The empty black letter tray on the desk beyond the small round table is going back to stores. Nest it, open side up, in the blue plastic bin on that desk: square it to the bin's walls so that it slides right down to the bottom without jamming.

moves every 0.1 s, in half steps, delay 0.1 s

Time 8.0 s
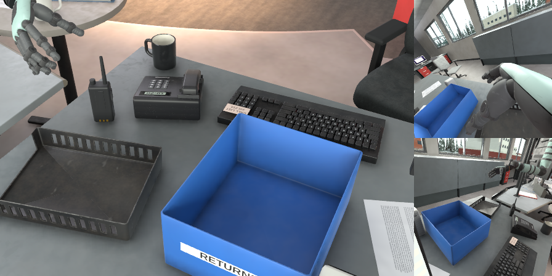C541 R430623462580556480477499403096t515488623i526605624m505606625r484606622l460602603e360606574

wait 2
Rr501490501l500498501
Rr504458494l505476507
Rr505436467l511447495
Rr504448447l512439467
Rr501476456l508460453
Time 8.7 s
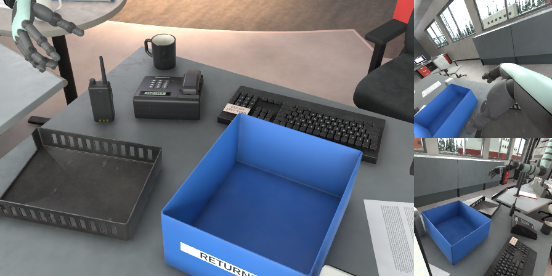C541 R430623462580556480477499403096t515488623i526605624m505606625r488564615l466577610e360606574

Rr500496478l502488464
Rr500499493l499501484
Rr500500495l500501494
B505500500
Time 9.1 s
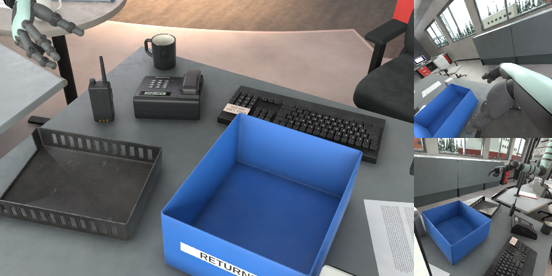C541 R430623462580556480477499403096t515488623i526605624m505606625r489539570l473537563e360606574

B518500500
Rr500500499l500500499 B534500500
B545500500
B547500500
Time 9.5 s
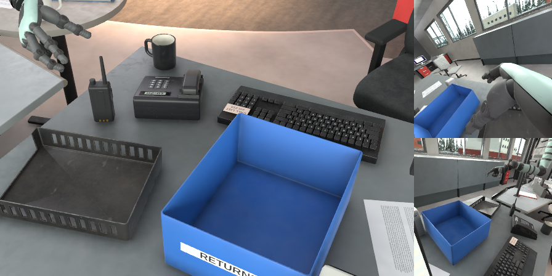C541 R436624459580556480477499403096t515488623i526605624m505606625r489540567l473537560e367606570

B541500500
B527500500
hold
hold
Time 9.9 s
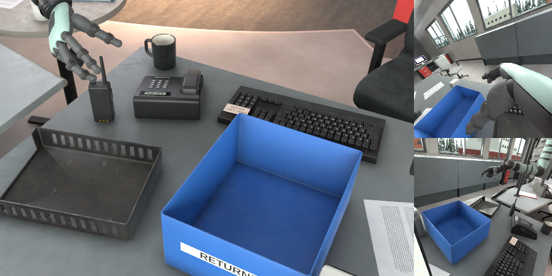C541 R453623450580556480477499403096t515488623i526605624m505606625r489540566l473538560e382606562

hold
hold
hold
hold
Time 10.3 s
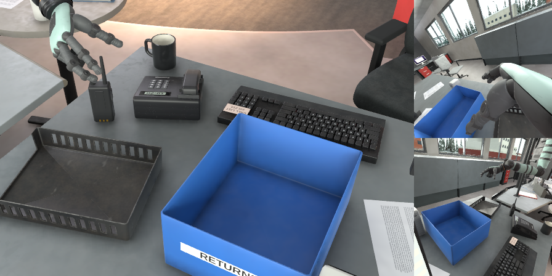C541 R452623450580556480477499403096t515488623i526605624m505606625r489540566l473538560e382606562

R499518508502500507500t500502501i500498501m500498500
R498540518503500516500t500505501i499495501m500494500
R495564528504502525500t500508501i499492501m500491500
R493578532504502531500t500510501i499490500m500490500
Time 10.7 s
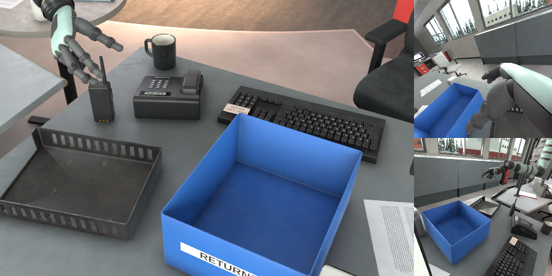C541 R452628452577561481477499403096t515490624i526603625m505604625r489540566l473538560e381606563

R493590538504502537500t500511500i499490500m500489500
R492596540505502540500t500511500i499490500m500489500
R494598542505502540500t500511500i499490500m500489500
R494598540505502540500t500511500i499489500m500489500
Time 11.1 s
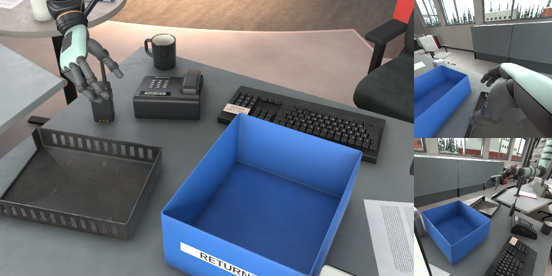C541 R449650461555582483476495403069t515504624i524589626m505589625r489540566l473538560e380606566

R494598540507504541500t500511500i499489500m500489500
R493598538508504539500t500511500i499489500m500489500
R495598539506502538500t500509500i500495500m500495500
R493598538505502540500t500502500i500495500m500495500
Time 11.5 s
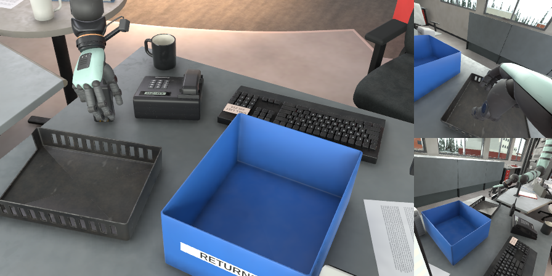C541 R447670469532594486476493403046t515516624i523577626m505577625r489540566l473538560e383606562

R496590537506502536500t500503500
R496576530504502531500i500497499
R494558523504502525500t500509499i500495499m500495499r500500498l500500498
R497538516503502516500t500501500i500501500m500499500r500501500l500500501
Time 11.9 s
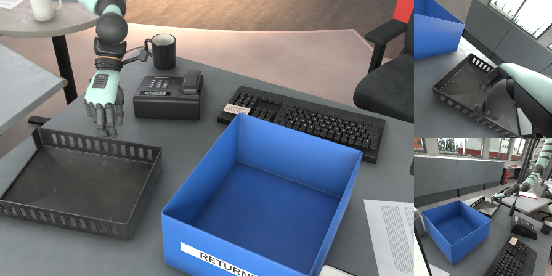C541 R445690477505599488477490403037t515521625i523572625m505572625r489540566l473538560e395605556

R497520508i500501500r500500501l500500501
R499506504501500503500m500502500r500500501l500500501
hold
Rm500501500
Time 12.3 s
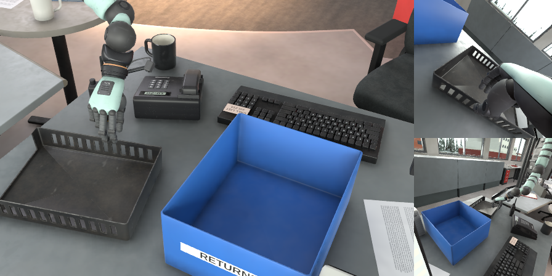C541 R444695480498599490477489403034t515522624i523572625m505571625r489540566l473538560e401604554

R501502498t500502500m500499500
R505518498t500506500i500496500m500496500
R510534497
R508542496t500505500m500496500
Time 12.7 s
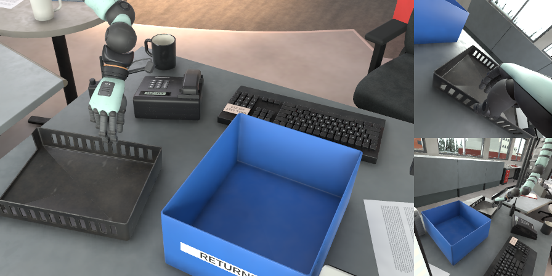C541 R444697479498599490477489403032t515524625i523571625m505571625r489540566l473538560e403603553

R503544497t500505500i500497500m500496500
R500540500t500504500i500497500m500496500
R502532501t500504500i500497500m500496500
R500520500t500504500i500496500m500496500
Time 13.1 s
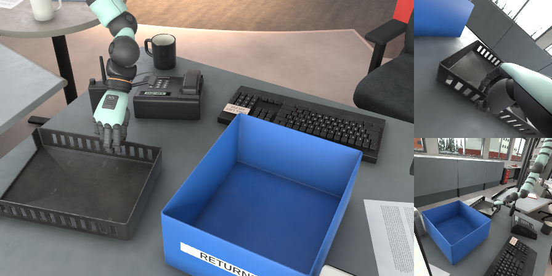C541 R445706479498599490477490403021t515530625i522566625m505565625r489540566l473538560e413600547

Rt500504500m500496500
Rt500505500i500496500m500496500
Rt500505500i500496500m500496500
Rt500505500i500496500m500496500
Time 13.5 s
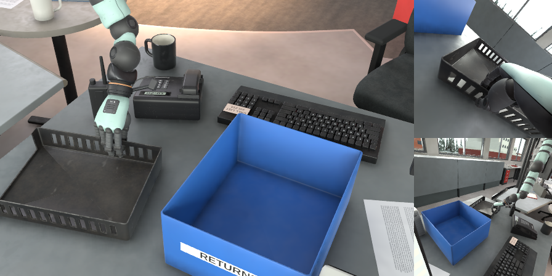C541 R445708479498599490477490403012t515535625i522562625m505561625r489540566l473538560e419596544

Rt500505500i500496500m500495500
Rt500500499i500496500m500495500
Rt500499499i500496500m500495500
Ri500496500m500495500
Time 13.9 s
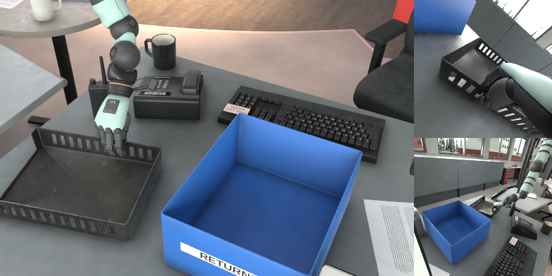C541 R445708479498599490477490403003t515539625i521558625m505555625r489540566l473538560e419596544

Ri500496500m500501500
Rt500499500i500496500
Rt501509498i500497499m500495498r500500499l500500499
R499500502t502520493i499492496m500488495r500500497l500500498
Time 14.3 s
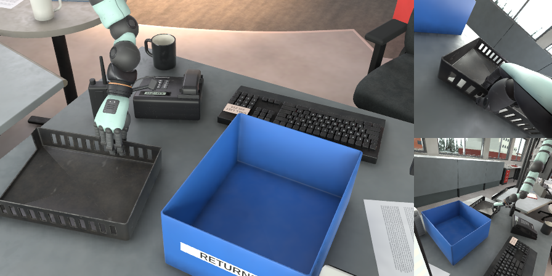C541 R445708479498599490477490403002t515537624i521553625m505554626r489540566l473538560e419596544

Rt504530486i499487493m500483491l500500497
Ri499486493r500500497
Rt504529486i499486494m500484491r500500497l500500498
Rl500500498
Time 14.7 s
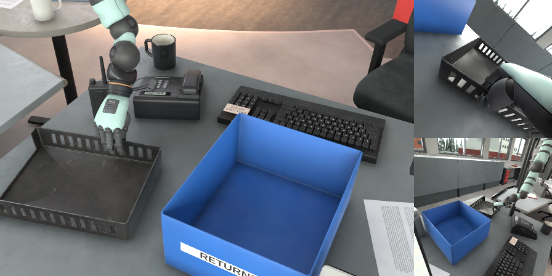C541 R445709479498599490478490403000t515540623i521552624m505552625r489540563l473538557e418597544

Rr500500497l500500498
R500494500497500501500i499486493r500501497l500500498
R500480500491500501500
R501464503484502503500r500501497l500501498
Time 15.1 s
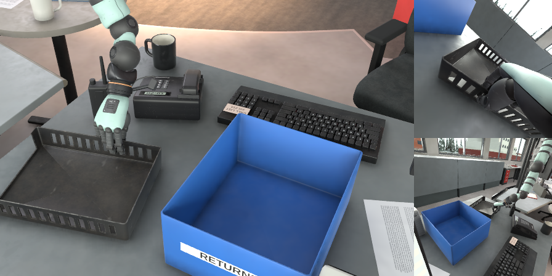C541 R445708479497599489478489403000t515540624i521552625m505552625r489540559l473538555e418597545

R500450506479502505500
R503438503477498505500
R499428504479496505500m500483490r500501499l500501498
R497424503483492505500
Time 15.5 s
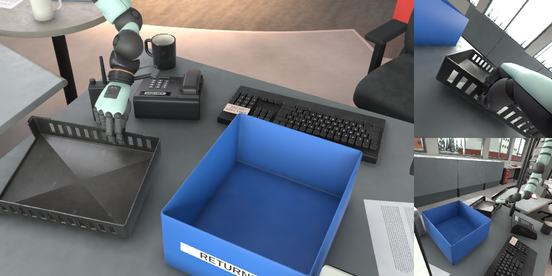C541 R445696479494596474479473406000t515541623i521553625m505552626r488541556l473538553e408602554

R499426502489490500500
R496428501496488501500
R498424499497486501500
R499414497496484501500t504527486m500482488r500501500l500501500
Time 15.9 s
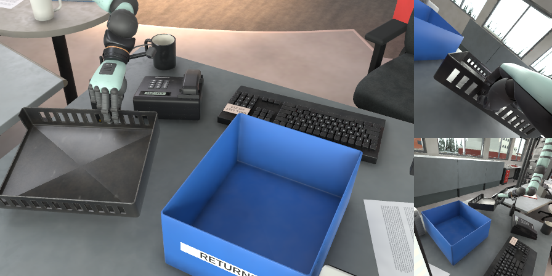C541 R445682480495595469486469406000t515541623i521553625m505553626r488542556l472539551e396605559

R501404498497480501500
R508398496499478502500
R518398490501476503500
R534406482502472505500
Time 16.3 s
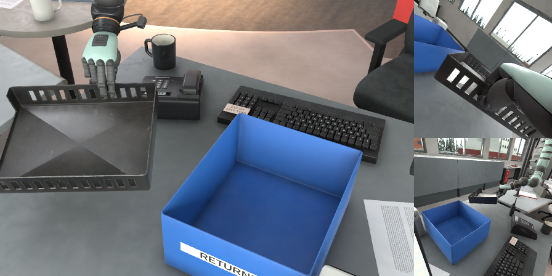C541 R445659479500595470501470405000t515540623i521553625m505552626r488543556l472540551e383606563

R549416475506470508500
R564430469509470512500
R574444464511470512500
R579460462510470514500
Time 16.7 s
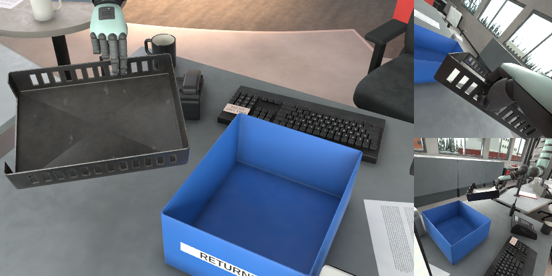C541 R455644475500597476521476405000t515540623i521553625m505552626r488543556l472540551e389606560

R583468461510470514500
R586472460512472513500t505527487m500481487
R585472458512472513500
R584474459512472515500
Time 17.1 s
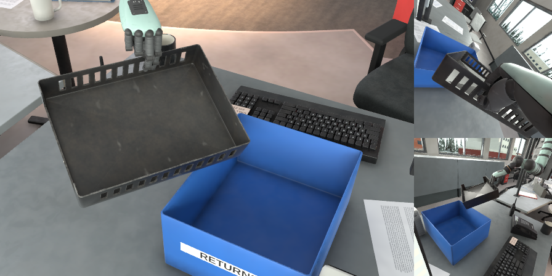C541 R473637467494599486544490411000t515540623i521553624m505553626r488543556l472540551e407602548

R585474462512472515500
R588472461512472513500
R584472459513472511500
R586474460511470510500i499486494m500479486
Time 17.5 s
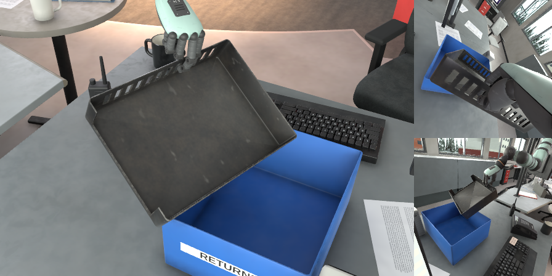C541 R491632459485599495563505422000t515541623i521553624m505554626r488543556l472540551e425591534

R583474461511472512500
R576476465511476510500
R566480468508478507500
R550486477507484505500
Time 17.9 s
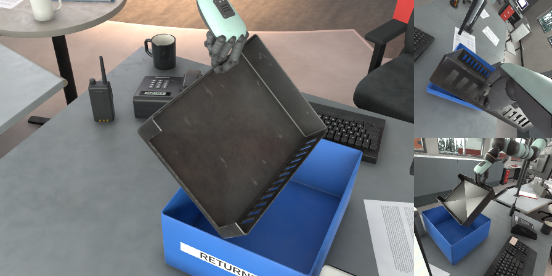C541 R508626450475597501576520438000t514541623i521553624m505554626r488543556l472540551e439573519

R536490487504490501500
R520494492500494500500
hold
hold
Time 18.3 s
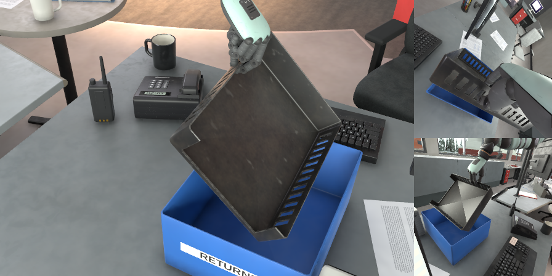C541 R516624447471596503581526447000t514541623i521552625m505554626r488543556l472540551e446558511

Rt506526488m500478485
hold
R503498499499500497500
R502496501496500499500
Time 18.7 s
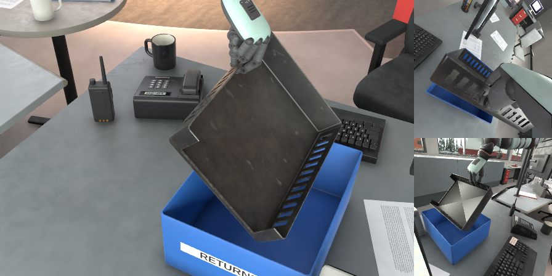C541 R516624447472596502581525447000t515540623i521552625m505553626r488543556l472540551e445558511

R502496501492502499500
R504496501
R503496499496502501500
hold
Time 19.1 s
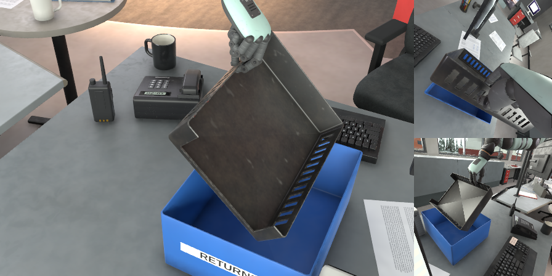C541 R516624447472596500580524446000t515540623i521552624m505553626r488543556l472540551e446559513

hold
hold
Ri499487495m500477484
hold
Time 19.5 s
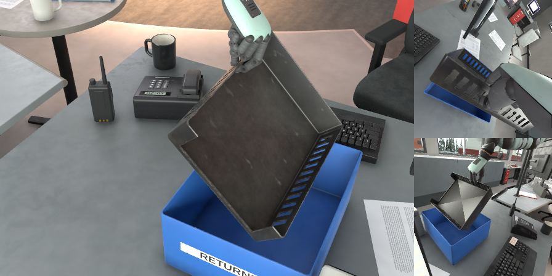C541 R516624447471596500580524445000t515540623i521552624m505553626r488543556l472540551e446559513

R501496498
hold
hold
R503498499
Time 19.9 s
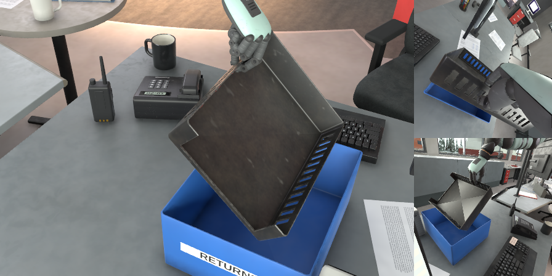C541 R516624447471596500580524445000t515540623i521552625m505553626r488543556l472540551e446559513

hold
hold
R501502498
R501508498e501510498
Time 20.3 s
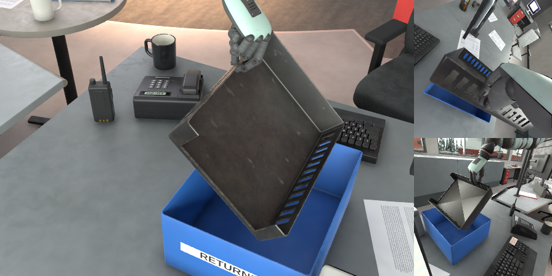C541 R516624447471596500580524445000t515540623i521552625m505553626r488543556l472540551e446559513

R501516498e500520500
R503524499t507526488i499488494m500476483e500530500
R503532499e500536500
R503536499e500540500
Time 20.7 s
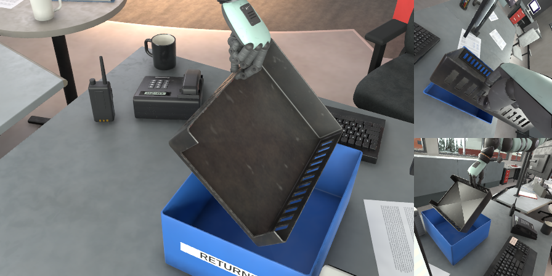C541 R516629447471596500580524445000t515540623i521552625m505553626r488543556l472540551e446562513

R501542498e500540500
R501540498e498538499
R503536499e500536500
R503534499e500538500
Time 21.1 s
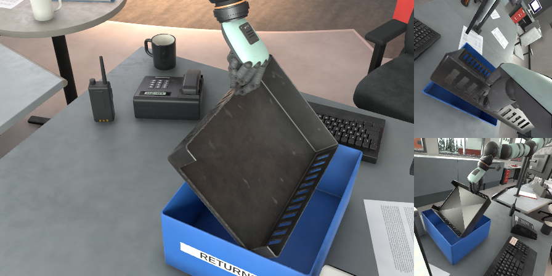C541 R516638447471596500580524445000t515540623i521552624m505553626r488543556l472540551e446569513

R503532499e499542502
R500534500e499544502
R500534500e499542502
R501532498e500538500
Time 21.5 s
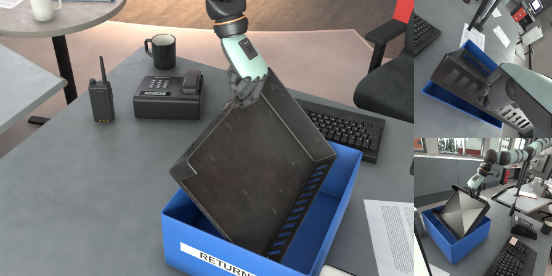C541 R516647447471596500580524445000t515540623i521552624m505553626r488543556l472540551e446579513

R503532499e500538500
R503532499t506526488i499489495m500476482e500538500
R503530499e500538500
R501532498e500540500
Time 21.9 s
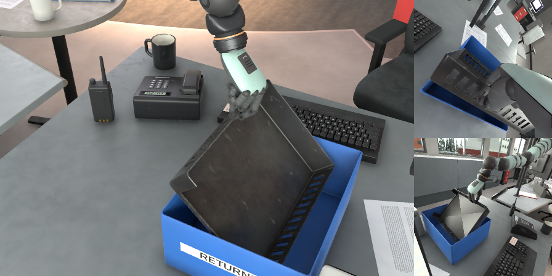C541 R516654447471596500580524445000t515540623i521552624m505553626r488543556l472540551e446587513

R501534498e500540500
R501534498e500540500
R503532499e500540500
R503534499e499540502
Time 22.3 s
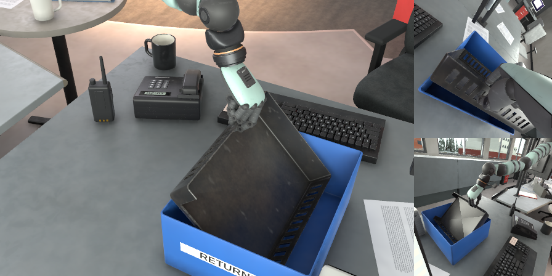C541 R516661447471596500580524445000t515540623i521552624m505553626r488543556l472540551e446593513

R500536500m500475481e500540500
R500534500e500538500
R503530499e500536500
R503532499e500536500
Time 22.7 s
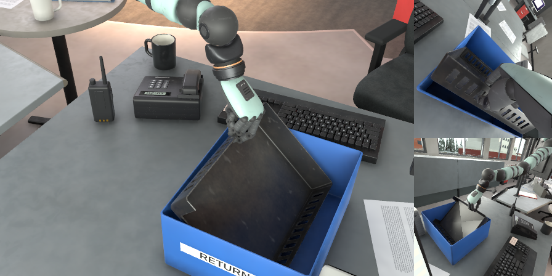C541 R517670447471596500580524445000t515540623i521552624m505553626r488543556l472540551e446602513

R501532498e500536500
R499534497e500536500
R501532498e500536500
R500532500e502536501
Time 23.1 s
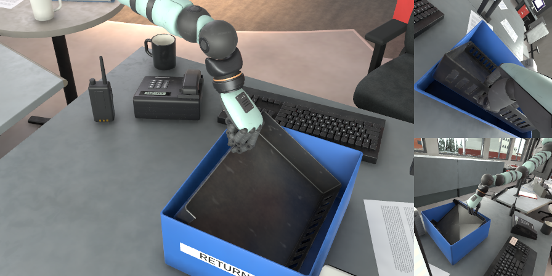C541 R516677447472596500580523445000t515540623i521552624m505552626r488543556l472540551e446608513

R500530500i499491496e502534501
R501532498e503532499
R501534498e503534499
R500534500e502536501
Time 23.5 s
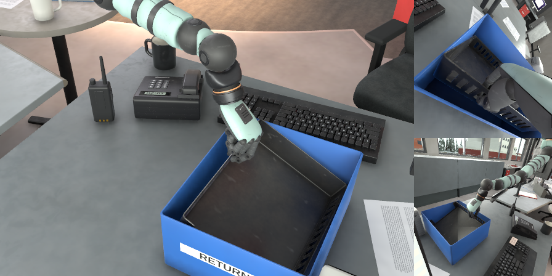C541 R516684447472596499580523445000t516539623i521551624m505552625r488543556l472540551e446616513

R500532500e502534501
R500534500e503532499
R500532500e503530499
R500530500e503530499
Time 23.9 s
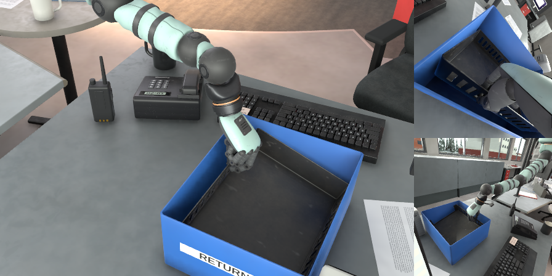C541 R516691447472596499580523445000t516539624i521551624m505551625r488543556l472540551e446623513

R502530501e503530499
R502528501t505528487i499493497m500477483e503530499
R500530500e503530499
R500530500e503530499
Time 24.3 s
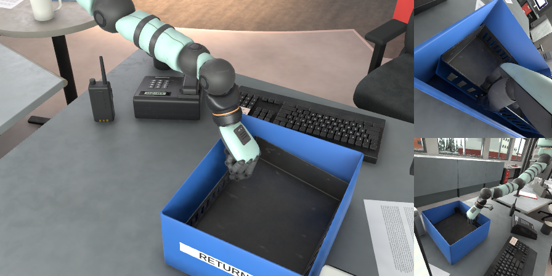C541 R516698447472596499580523445000t516539624i521551624m505551624r488543556l472540551e446630513

R500530500e503530499
R501530498e503530499
R501528498e503532499
R500522500e502534501
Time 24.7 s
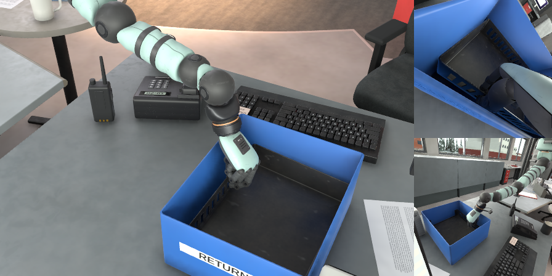C541 R516705447472596499580523445000t516538624i521551624m505551624r488543556l472540551e446637513

R500514500e502526501
R500508500501502503500e501508498
hold
hold
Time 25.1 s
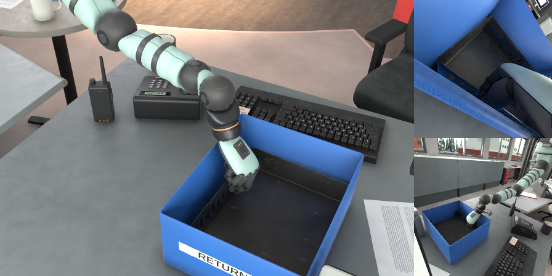C541 R517707447472596500580523445000t516538624i521551624m505551624r488543556l472540551e446643513

Rt504529486i500494498m500478484
hold
Rt504528488m500482488
R500500500500500500500t502514495i500497499m500489494
R500498500t500499500i500500499m500499500
R500498500m500501500
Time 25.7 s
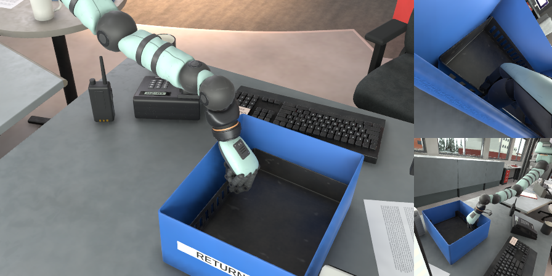C541 R517707447472596499581523445000t516537624i521551624m505551624r488543556l472540551e446644513

R503496499i500501500
R503494499t500500499i500501500m500501499
R503492499t500499499i500502500m500502499
R503484499t500496499i501506500m500506500r500499501l500500501
